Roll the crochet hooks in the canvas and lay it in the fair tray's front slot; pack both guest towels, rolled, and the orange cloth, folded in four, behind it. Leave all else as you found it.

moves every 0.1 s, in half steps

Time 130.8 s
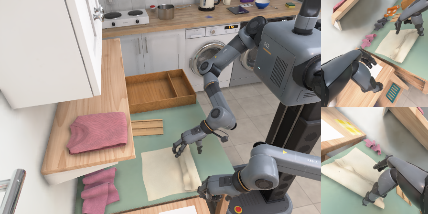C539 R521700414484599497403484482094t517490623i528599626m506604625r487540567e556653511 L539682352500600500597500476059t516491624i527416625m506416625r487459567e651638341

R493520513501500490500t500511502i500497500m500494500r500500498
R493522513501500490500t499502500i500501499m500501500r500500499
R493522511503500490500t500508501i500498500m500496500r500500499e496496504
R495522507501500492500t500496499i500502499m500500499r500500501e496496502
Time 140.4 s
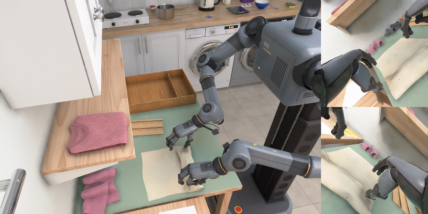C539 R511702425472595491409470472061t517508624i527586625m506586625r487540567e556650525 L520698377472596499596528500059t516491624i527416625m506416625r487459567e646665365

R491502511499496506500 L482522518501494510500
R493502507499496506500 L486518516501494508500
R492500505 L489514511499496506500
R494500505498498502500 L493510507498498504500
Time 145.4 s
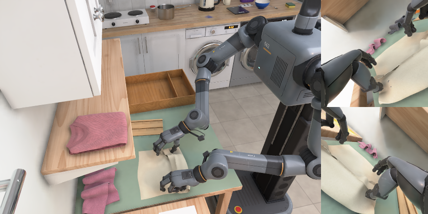C539 R495710424467594489411466470061t517508623i527586625m506586625r487540567e554649521 L502710377466594498594534505059t516491623i527416625m506416625r487459567e630672375

hold
R498500498 L498500500
L498498500
R496498498 L496496500
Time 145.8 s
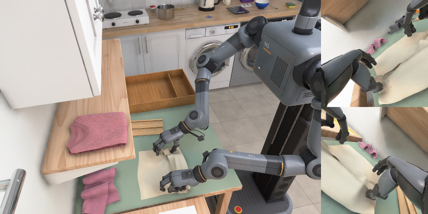C539 R495710424467594489411466470061t517508623i527586625m506586625r487540567e554649521 L501710377466594498594534505059t516491623i527416625m506416625r487459567e630672375

R494498499 L496494500500502502500t501500501
R494496499 L496494500t501501500
R494494499t500499500 L494494499
R492494497 L492494499
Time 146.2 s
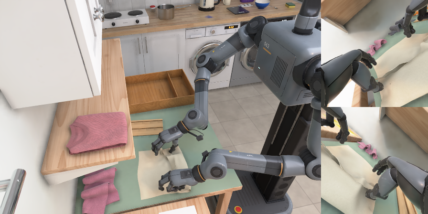C539 R493709423467594489411466469061t517508624i527586625m506586625r487540567e553649521 L500709377465594499594535504059t517491624i527416625m506416625r487459567e629671374

R492494497 L490494499
R492492497 L488496497
R490494499e492490497 L488496497
R490494497 L488496497
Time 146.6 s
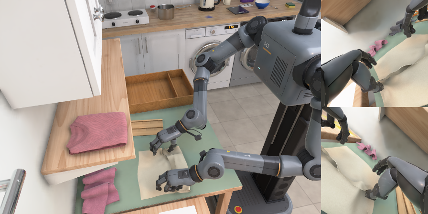C539 R491708423467594489411466469062t517507624i527586625m506586625r487540567e552648520 L498708377465594499594535504060t517492623i527416625m506416625r487459567e627671374

R490494497 L488498497
R489496495 L488498497
R489498495 L488498499
R490498497 L488500499
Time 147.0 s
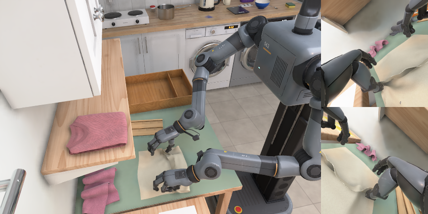C539 R489707422467594489411466469062t517507624i527586625m506586625r487541567e551647519 L495708376465594499594535504060t517492623i527416625m506416625r487459567e624671374

R488500497 L488502499
R488500497 L488502497
R490500497 L488502497
R490502497 L490502497
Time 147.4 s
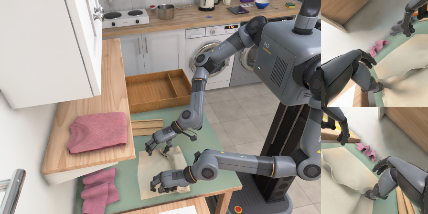C539 R486707421467594489411466470062t517507624i527586625m506586625r487540567e551647517 L492708376465594499594535504060t517492623i527416625m506416625r487459567e621670374

R489502495 L490502499
R492502497 L490504499
R492502499 L490504499
R492502499 L492504499
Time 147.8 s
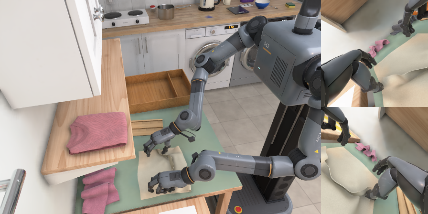C539 R484708421467594489411466469062t517507624i527586625m506586625r487540567e551647516 L490709375465594499594535504060t517492623i527416625m506416625r487459567e619670374

R494502499 L494502499
L496500498
R498502500
L500500500
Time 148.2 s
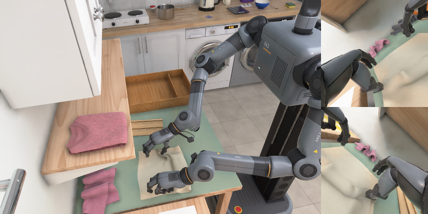C539 R483708421467594489411465470062t517507624i527586625m506586625r487541567e551647515 L489709375465594499594535504060t517492623i527416625m506416625r487459567e618670374

hold
hold
R502496500 L500494500
R502492500 L500486500
R500488500 L500478500
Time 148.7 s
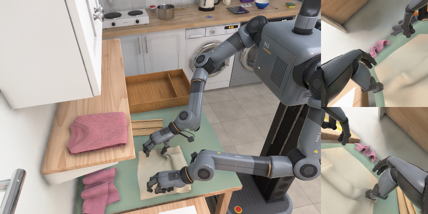C539 R483707420467594489411465469062t517507624i527586625m506586625r487540567e551647515 L489707375465594499594535504060t517492623i527416625m506416625r487459567e618670374

R498486500 L500474500
R500482500 L506470499
R502480500500500498500i500501500e491488507 L512466497
R506478499 L525470491500504500500
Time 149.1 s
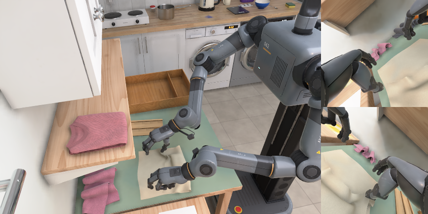C539 R483703420468594489411466470062t517507624i527586625m506586625r487541567e549645516 L491700375465594499594535504060t517492623i527416625m506416625r487459567e619669371

R510480497500502496500t500498500i500503500m500502500 L539474488500506498500
R516486496501504494500 L547476487500506498500
R521490494503504490500t500498500m500502500 L551478487500506500500
R523494494503504488500t500497500i500502500m500503500 L551480487500508500500
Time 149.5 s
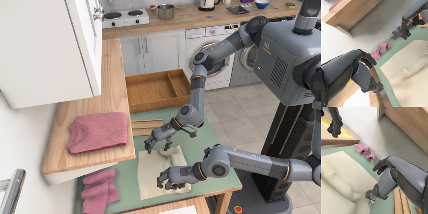C539 R487700419473596491408472471066t517505624i527589625m506588625r487540567e549644517 L501696372466594500594534499060t517492623i527416625m506416625r487459567e628667365

R525498493503504490500 L551480487500508500500
R527498493503504490500t500496500i500504500m500504500 L551480487500506500500
R527498493503506488500t500498500i500502500m500502500 L551480489500506498500
R525498493505506487500t500496500i500504500m500504500 L551482491500506500500
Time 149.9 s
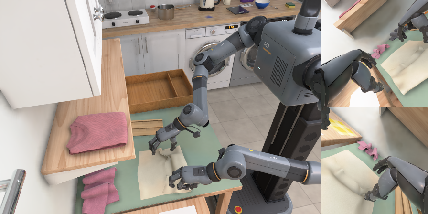C539 R494700418482598494405481475073t517502624i528592625m506592625r487540567e549644515 L513691369466594501594534494060t517492623i527416625m506416625r487459567e639662359

R525498493505504489500i500502500m500502500e495494488 L552486493
R525498493503504490500t500495500i500504500m500504500 L554490496500502502500
R525500493503504488500t500498500i500502500 L554492498500502504500
R525504493503504490500t500497500i500503500m500504500 L556496500500500504500
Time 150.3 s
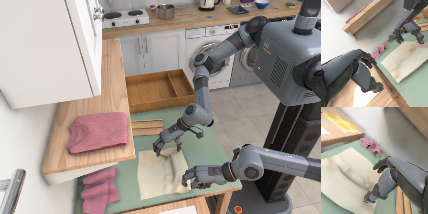C539 R499700417490599497403489477082t516497624i528596625m506596625r487540567e548644513 L524689368463593502593537493060t517492623i527416625m506416625r487459567e652658357

R523506494503504490500i500502500 L557496502500500504500
R523510494503504490500 L557496502500500504500
R521514494501504492500 L557496502500500504500
R519516494501504494500 L550496501500500504500
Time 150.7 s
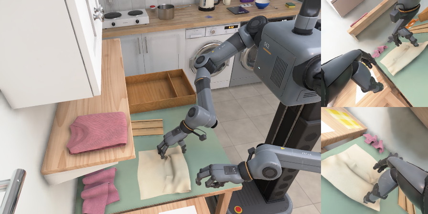C539 R505703415496600499402496480086t516496624i528598625m506598625r487541567e549646510 L537688369460592503592540493060t517492623i527416625m506416625r487459567e666653361

R517514494501502494500 L542498502500500504500
R514512495 L536498500
R510510497500502496500 L530498501500500502500
R508508499 L522500502
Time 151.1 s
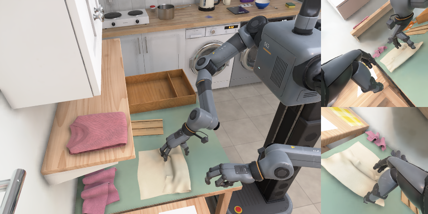C539 R508706414500600499402500481086t516496624i528598625m506598625r487540567e551647509 L544688369458591503591542493060t517492623i527416625m506416625r487459567e675648364

R506506499502502498500 L514500501
hold
L502500500
hold
hold
